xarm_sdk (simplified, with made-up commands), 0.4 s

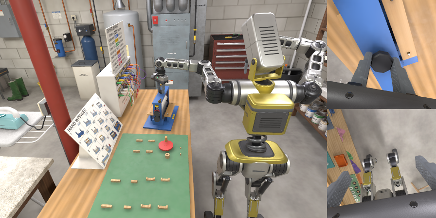R 395 -80 361, 0 0 -100, 0 -100 0, 110. L 397 539 221, 1 1 -100, 69 72 1, 32. Base. Camera -899 391 833, 86 9 -50, 8 -100 -4
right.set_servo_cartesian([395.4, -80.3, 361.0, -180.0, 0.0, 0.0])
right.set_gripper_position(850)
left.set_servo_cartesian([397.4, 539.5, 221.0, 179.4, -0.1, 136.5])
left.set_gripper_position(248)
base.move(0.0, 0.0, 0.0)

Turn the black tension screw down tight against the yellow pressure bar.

right.set_servo_cartesian([395.1, -80.1, 361.0, -180.0, 0.0, 0.0])
left.set_servo_cartesian([396.6, 540.0, 220.9, 180.2, -0.4, 87.5])
left.set_gripper_position(188)
base.move(-0.1, -0.1, 0.0)
